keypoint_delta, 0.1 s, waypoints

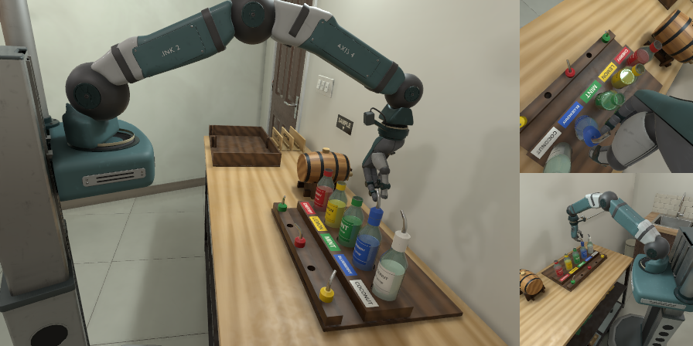R 308 303 635, 9 80 -59, -12 60 79, 11, tips 15 29 124, 15 65 126, 6 44 72. Base. Camera 540, 3 39 92, 100 -8 0

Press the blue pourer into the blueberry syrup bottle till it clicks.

R506500500479500496497504504t500500500i500501500m500500501 B500500500
